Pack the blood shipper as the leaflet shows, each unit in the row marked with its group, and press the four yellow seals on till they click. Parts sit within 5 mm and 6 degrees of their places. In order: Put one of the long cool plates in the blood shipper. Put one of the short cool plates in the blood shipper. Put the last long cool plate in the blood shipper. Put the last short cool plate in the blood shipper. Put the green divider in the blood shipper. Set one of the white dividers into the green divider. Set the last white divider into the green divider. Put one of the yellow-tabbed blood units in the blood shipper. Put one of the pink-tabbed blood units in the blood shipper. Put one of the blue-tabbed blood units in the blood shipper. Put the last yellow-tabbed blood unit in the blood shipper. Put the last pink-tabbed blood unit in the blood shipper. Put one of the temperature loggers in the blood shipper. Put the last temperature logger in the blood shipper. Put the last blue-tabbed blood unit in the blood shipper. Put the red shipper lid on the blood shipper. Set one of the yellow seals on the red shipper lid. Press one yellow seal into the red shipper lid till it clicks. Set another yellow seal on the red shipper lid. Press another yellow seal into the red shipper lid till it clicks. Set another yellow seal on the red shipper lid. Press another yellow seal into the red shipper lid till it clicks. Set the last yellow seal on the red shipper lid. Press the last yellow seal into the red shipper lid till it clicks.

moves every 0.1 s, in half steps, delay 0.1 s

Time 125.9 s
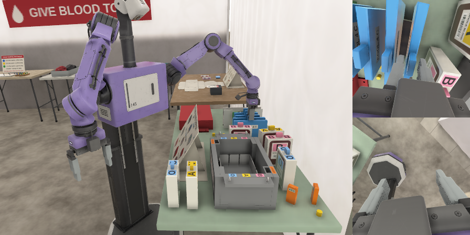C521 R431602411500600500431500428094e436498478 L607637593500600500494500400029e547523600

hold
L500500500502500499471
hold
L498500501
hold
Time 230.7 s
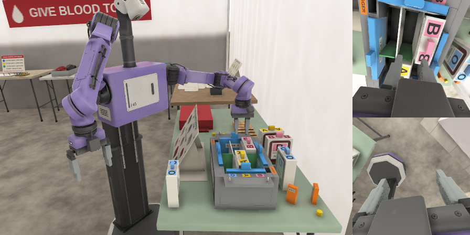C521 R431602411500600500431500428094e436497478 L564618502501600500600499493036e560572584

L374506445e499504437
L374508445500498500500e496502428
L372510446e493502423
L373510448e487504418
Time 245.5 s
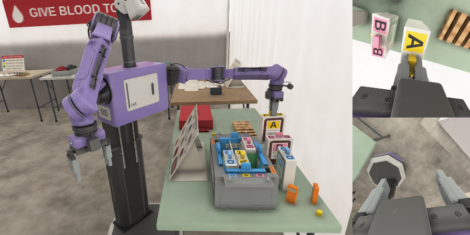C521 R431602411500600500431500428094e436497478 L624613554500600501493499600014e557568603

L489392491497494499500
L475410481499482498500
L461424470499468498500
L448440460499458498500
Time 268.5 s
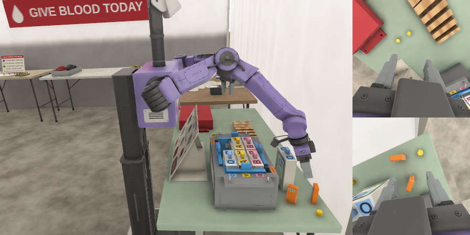C521 R623640451531594490471500404058e545533483 L576604622500600500559500419054e504556665

R578560526495508485500e524596506
R554554520498506490500
R530538510
hold
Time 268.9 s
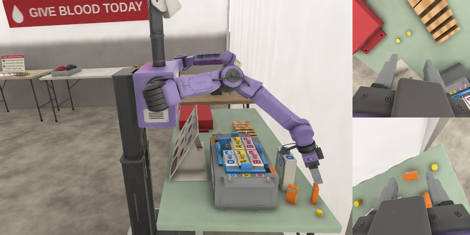C521 R636650455537592487466500406058e550550483 L576604622500600500559500419054e504556665

R503504499499500497500
R500498500
hold
R502504501
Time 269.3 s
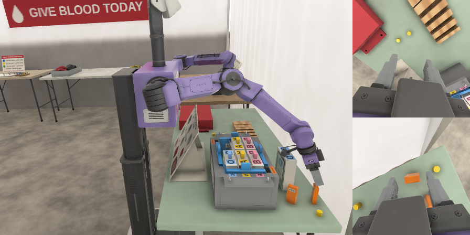C521 R637651455538591486466500406058e550553483 L576604622500600500559500419054e504556665

R502522501
R500542500501500498500
R500552500
R500548500
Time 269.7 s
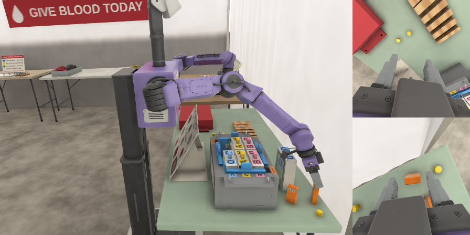C521 R637657455539591486466500406058e551557482 L576604622500600500559500419054e504556665

R500532500
R500518500
hold
hold
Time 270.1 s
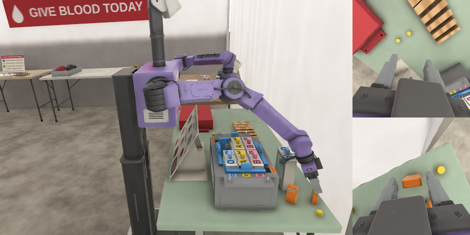C521 R637661455539591486466500406058e551561481 L576604622500600500559500419054e504556665

hold
R500498500500500500460
R500500500500500500460
R500500500500500500460
hold
R500500500500500500460
R500500500500500500490
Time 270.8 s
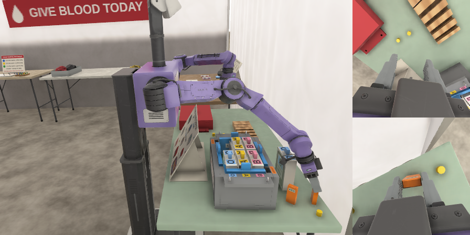C521 R637661455539591486466500406035e551561481 L576604622500600500559500419054e504556665

R500500500500500500490
R500500500500500500490
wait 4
R500490500
R500476500
R498454499
R494436500
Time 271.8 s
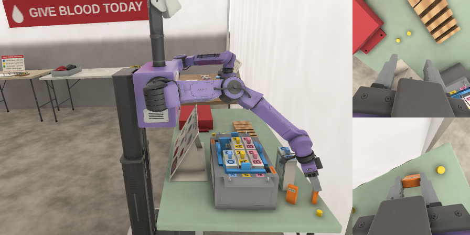C521 R637659455539591486466500406035e551558482 L576604622500600500559500419054e504556665

R482420501500496500500
R465414501499494502500
R443410502499490502500
R425410503499486502500
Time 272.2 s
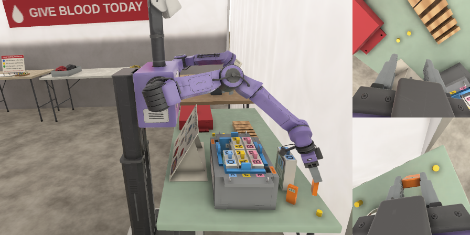C521 R634646455539591487468500405035e548542484 L576604622500600500559500419054e504556665

R411412506500484500500
R402416507502484501500
R397422507501484503500
R395424508501484503500
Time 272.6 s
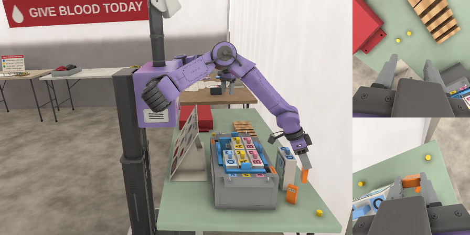C521 R621632456541591490475500403035e541525482 L576604622500600500559500419054e504556665

R395428508499484502500
R395430508499484502500
R397436507499484502500
R403444505501486503500
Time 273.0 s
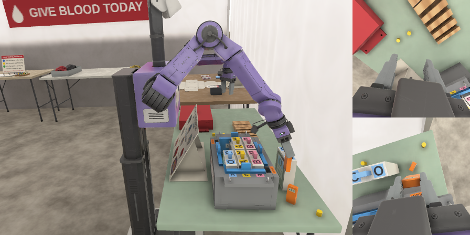C521 R603620458541591493484500401035e527507478 L576604622500600500559500419054e504556665

R422466505501488503500
R442488504501492503500
R467502501
hold
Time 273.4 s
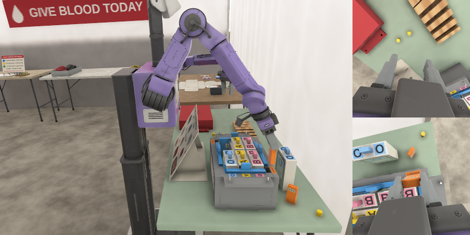C521 R588612459541591497492500400035e514497474 L576604622500600500559500419054e504556665

hold
hold
hold
R498520499501500498500
